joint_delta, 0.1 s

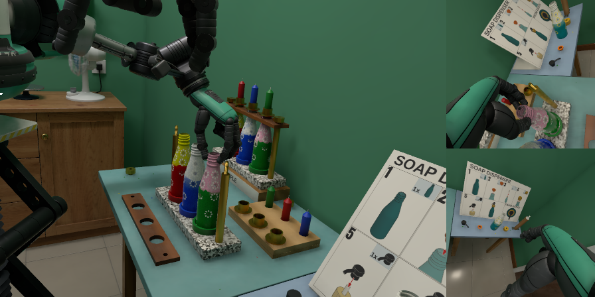R joints -3 120 24 113 102 -61 37, 473 -302 419, 0 1 -100, 100 0 0, 96, tips 15 -12 123, 24 105 124, 6 106 125, -10 40 66, -21 39 59. L joints 68 45 -68 115 44 -77 56, 499 84 199, 0 -2 -100, -98 18 -1, 20, tips 16 -29 124, 24 -63 126, 6 -64 125, -11 -43 56, -22 -42 51. Torso joints 297. Base. Camera 589 -588 435, -10 95 -31, 99 14 9

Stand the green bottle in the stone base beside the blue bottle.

Rt500500500i499500500m500500500r500500499l499500501 L495500497499493506501485t502485496i499508498m500506498r500500500l501500500 B500500500
